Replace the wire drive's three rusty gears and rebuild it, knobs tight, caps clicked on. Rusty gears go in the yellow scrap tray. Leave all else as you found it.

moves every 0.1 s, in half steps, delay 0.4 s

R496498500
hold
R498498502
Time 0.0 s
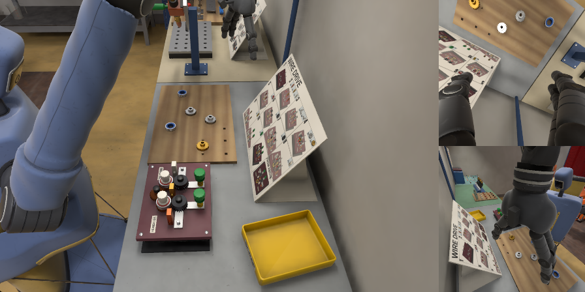C545 R519615493500600499457501590152t500408677i515590678m485590678e453543403

hold
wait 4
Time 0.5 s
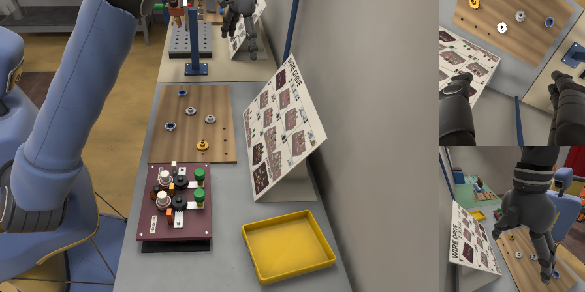C545 R519615493500600499457501590152t500408677i515590678m485590678e453543403

hold
Rt500501500i500499500m500499500
R496496500t500509500i500491500m500491500
Rt500512500i500488500m500488500e498498498
Rt500511499i500489499m500489499e498498496
Rt500508499i500490499m500490499e500500498
R498498502502500500500t500506500i500489500m500489500e500500498
Rt500506500i500488500m500488500e500500498
R496496500t500506500i500488500m500488500
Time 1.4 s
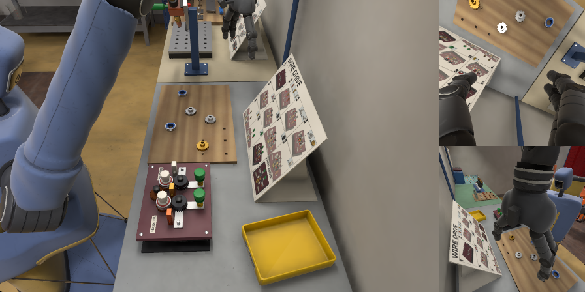C545 R519615493500600499457501590138t500419677i515579679m485579679e453542403

Rt500507500i500488500m500488500
Rt500508500i500488500m500488500
R496496502t500509500i500488500m500488500
R494496502t500509500i500488496m500488496
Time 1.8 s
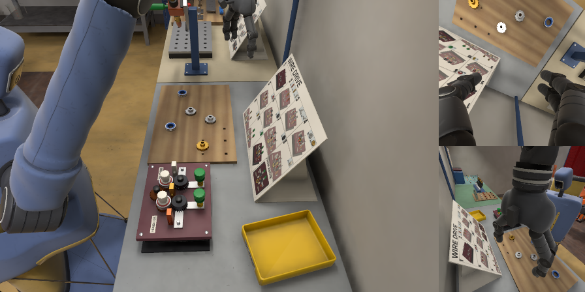C545 R519615493500600500457500590115t500428677i515565678m485565678e452542402

Rt500509500i500488491m500488491
Rt500510500i500487484m500487484
Rt500510500i500488487m500488487
Rt500511494i500490492m500490492
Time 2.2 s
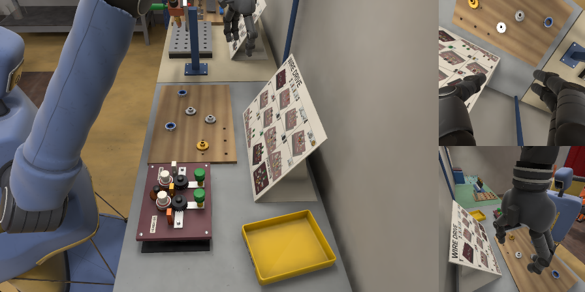C545 R519615493500600500457500590090t500438677i515550678m485550678e452542402

Rt500512488i500490497m500490497
Rt500512484i500494499m500494499
Rt500512488i500494500m500494500
Rt500509494i500496500m500496500
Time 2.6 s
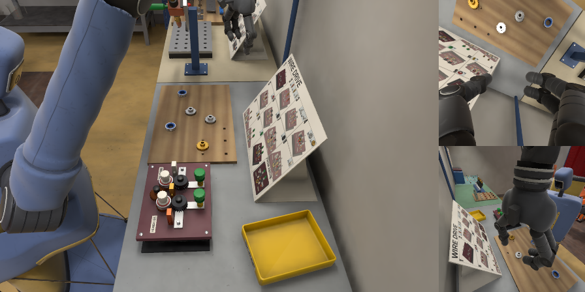C545 R518615493500600500457500590061t500450676i515533662m485533662e452542401

Rt500507498
Rt500505500
Rt500505500e508500502
Ri500499499m500499499
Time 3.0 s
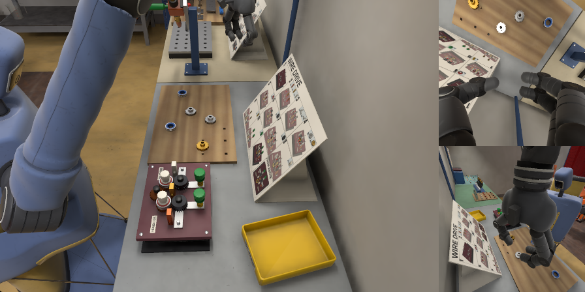C545 R518615493500600500457500590035t500467660i515525660m485525660e452542401

Rt500505498i500497498m500497498e514496497
Rt500501499i500498499m500498499e518494495
R498498500t500503498i500497499m500497499e520490493
Rt500500501i500502501m500502501e522492493
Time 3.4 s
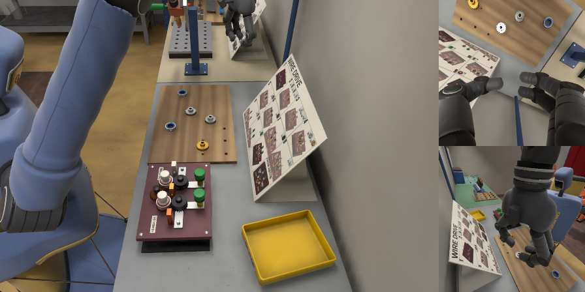C545 R518614493500600500457500590027t500474659i515523660m485523660e452541401

Re524490491
R496500502i500502501m500502501e524486491
Re527484489
Re527484489
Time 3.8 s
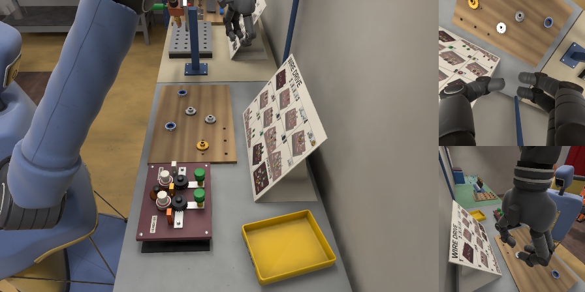C545 R518615493500600500457500590021t500477657i515520659m485520659e455539399

Re529484490
R498498500e528482492
R498498500e528480492
Re531480490
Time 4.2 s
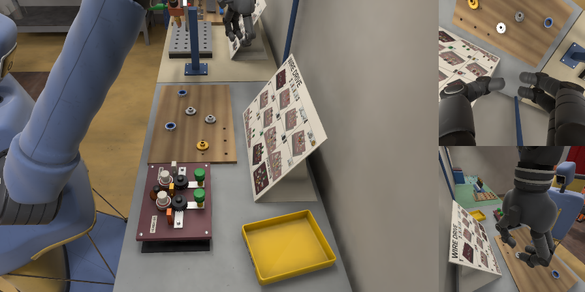C545 R518615494500600500457500590023t500476658i515522660m485522660e459536396

Re532480492
Re518492497
Re520486497
Re526482495
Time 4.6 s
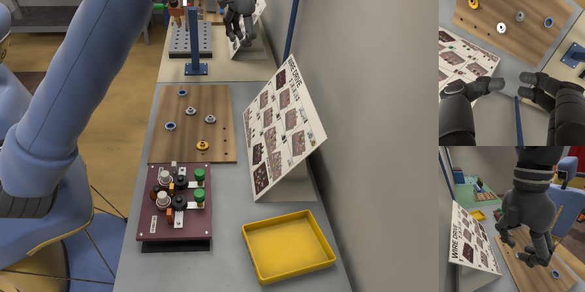C545 R518615493500600500457500590023t500476658i515522660m485522660e464531393

Re534478494
R498500500e528482497
Re526480497
Re524482497
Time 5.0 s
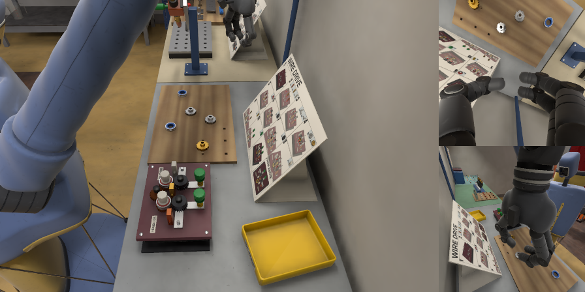C545 R518615493500600500457500590023t500476658i515522660m485522660e468527391

R498498502500500500500e524484501
Re524484501
Re524482499
Re524482499
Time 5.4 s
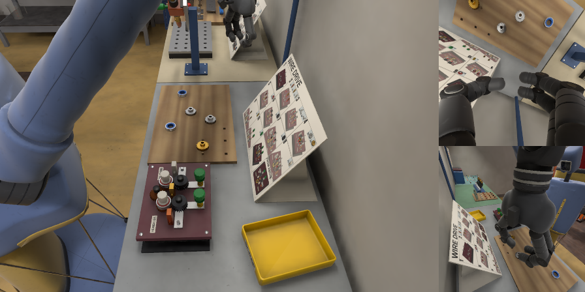C545 R518615493500600500457500590023t500476658i515522660m485522660e474522389

Re524484499
Re522484499
Re522484501
Re522484501
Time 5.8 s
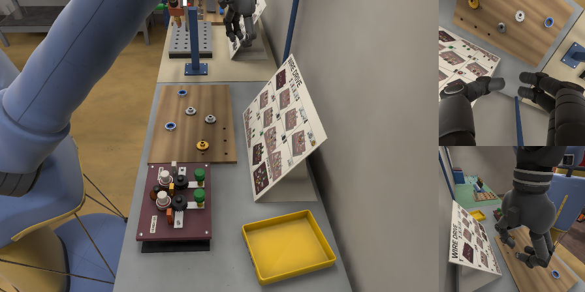C545 R518615494500600500457500590023t500476658i515522660m485522660e478517389

Re522484503
Re520484503
Re520484503
Re520484503
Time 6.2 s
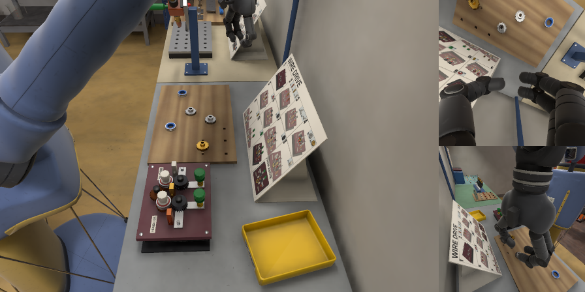C545 R518615493500600500457500590023t500476658i515522660m485522660e482512388

R498496500500500498500e520484503
R498496500e520484505
Re518484505
Re516488505
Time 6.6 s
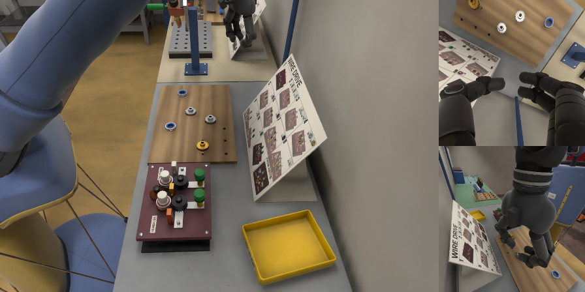C545 R518615493500600500457500590023t500476658i515522660m485522660e486508388

Re514492505
Re512494505
Re510494505
R496496502e510496505
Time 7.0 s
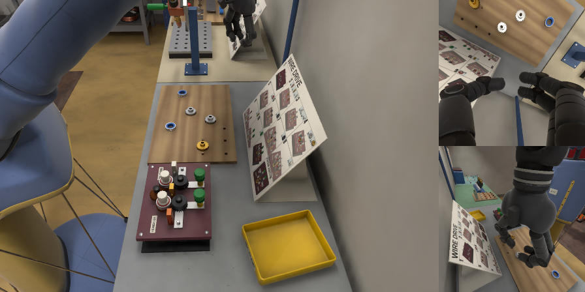C545 R518615493500600500457500590023t500476658i515522660m485522660e489503388

Re508496504
hold
Re506502504
hold
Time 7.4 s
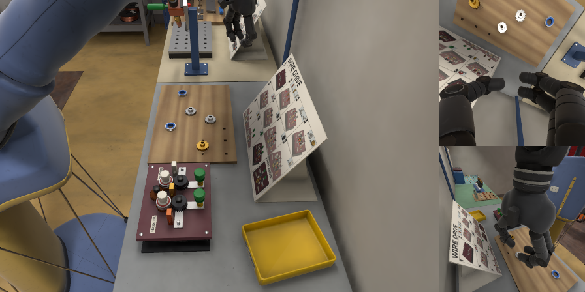C545 R518615493500600500457500590023t500476658i515522660m485522660e491500388

hold
hold
hold
B498500499
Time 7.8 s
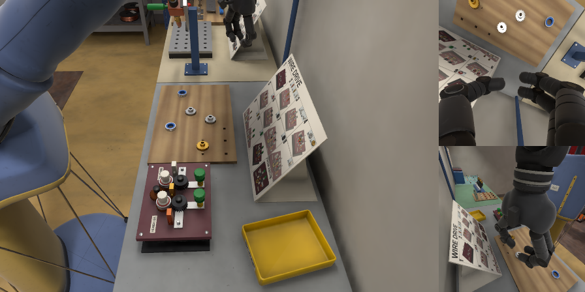C545 R518615493500600500457500590023t500476658i515522660m485522660e492499388

B488499493
B473498484
B460498476
B450497470
B445497468
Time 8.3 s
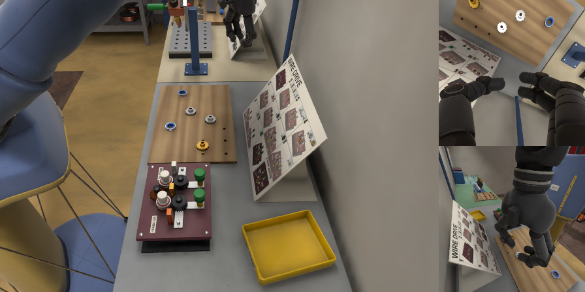C545 R518615493500600500457500590023t500476658i515522660m485522660e492499388

B446497468
B452498471
B462498477
B476498486
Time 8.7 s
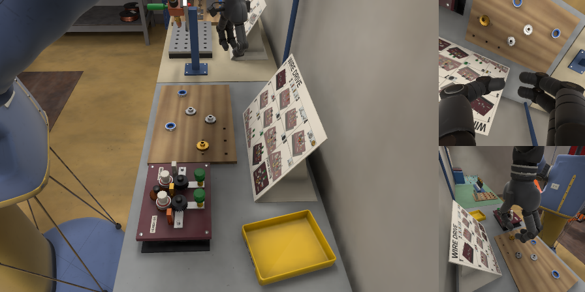C545 R509614473501600500463500593023t500476658i515522660m485522660e476498369

hold
hold
hold
hold
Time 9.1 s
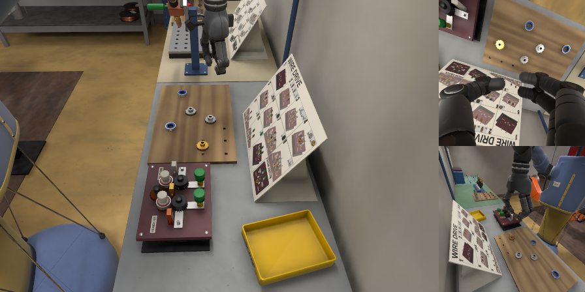C545 R496614449501600500471500596023t500476658i515522660m485522660e455499350

R490488497
hold
hold
hold
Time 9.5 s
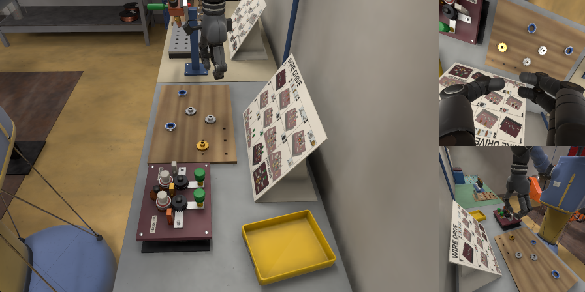C545 R496616447500600500472500596023t500476658i515522660m485522660e453500347

R491498487500510500500
R478496466500522500500
R465496436500538502500
R452500411500554502500e509510402
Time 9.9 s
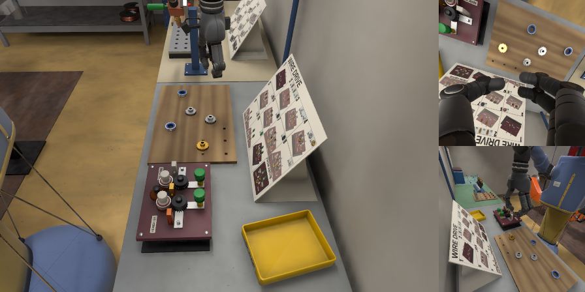C545 R495614446501600500472500596023t500476658i515522660m485522660e452499347

R444504394500564500500e505512385
R439508388498568500500e503520379
R439514386498568502500e499526379
R439520386498568504500e493528380
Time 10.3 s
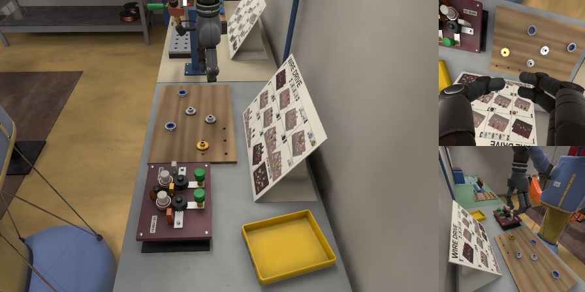C545 R491614438500600500489500599023t500476658i515522660m485522660e454500337

R439528388498566502500e491534384
R442538390498562502500e490540388
R447556399498552502500e493548402
R454570414498540502500e497552420
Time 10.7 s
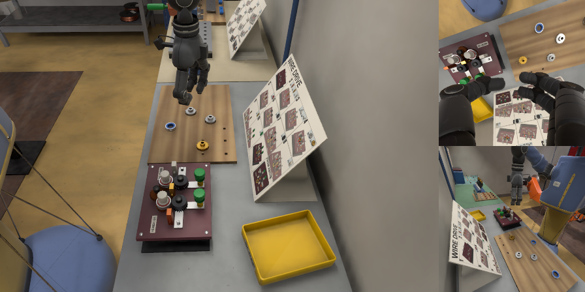C545 R479617414501600501538499592023t500476658i515522660m485522660e454503310

R468570445498524502500e505548451
R483560474e512540479
R491538493
R496516500
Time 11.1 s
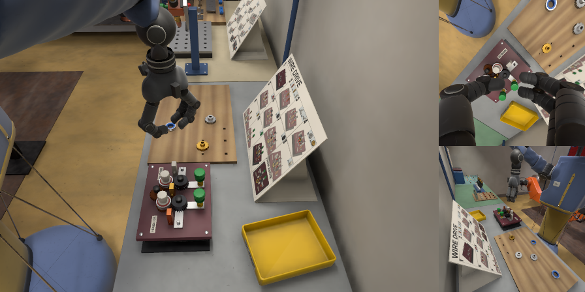C545 R467626389501600501575499566023t500476658i515522660m485522660e452511285

R498504500
hold
hold
hold
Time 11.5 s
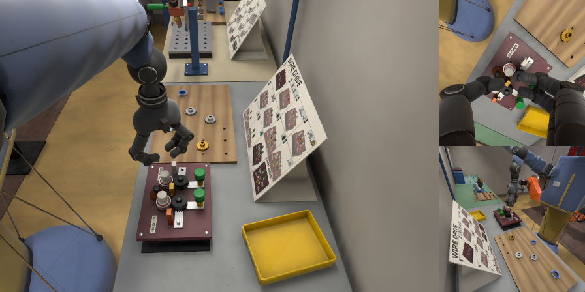C545 R463639381500600500582500557023t500476658i515522660m485522660e453519279

R496510502
R494526499
R491540493
R491548491e512530497
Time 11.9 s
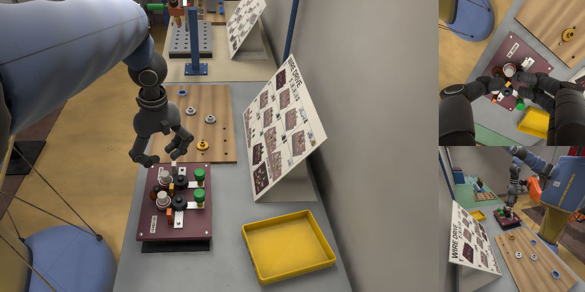C545 R463640381500600500582500557023t500476658i515522660m485522660e453519278

R491548493e512526499
R494540497
R496524500
R496510500t500505500i500496500m500496500
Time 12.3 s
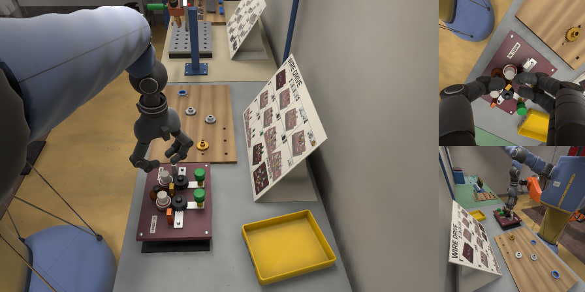C545 R463646380500600500582500557023t500476658i515522660m485522660e455523278

R498502500t500506500
Ri500495500m500495500
R498498502t500499500i500495500m500495500
Rt500499499i500500499m500500499
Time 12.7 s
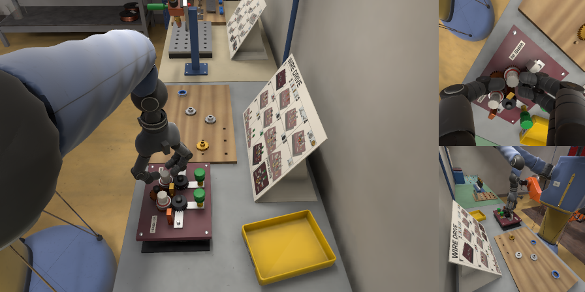C545 R462655379500600500582500557023t500476658i515522660m485522660e458527279

Rt500502498i500499499m500500499
Rt500505498i500498499m500498499
Rt500504499m500498500
hold
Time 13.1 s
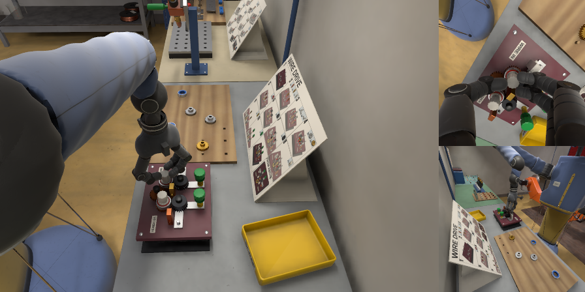C545 R462655379500600500582500557015t500480659i515517660m485517660e458528279

Rt500504499i500497499m500497499
Rt500505498i500496498
R498498502498494500500m500496498
R498498502500460500500i500495498
R498498502500424500500t500506497m500495498e498498496
R498498500500408500500i500494498
R498498500500406500500t500507497e496492500
